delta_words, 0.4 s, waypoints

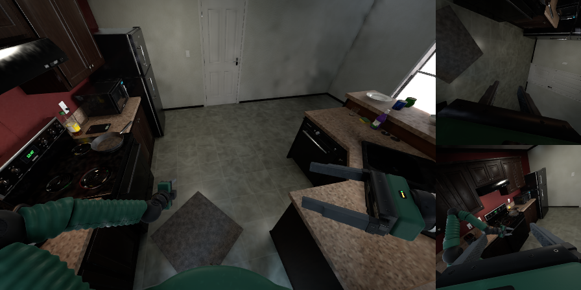R 216 297 191, -81 28 51, 55 9 83, 110. L -228 676 420, 0 64 77, -1 -77 64, 48. Base. Head 0 43. Camera 1908, 0 68 73, 100 0 0

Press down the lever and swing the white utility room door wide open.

R away 1 L away 1 tipaway 0 B613517484
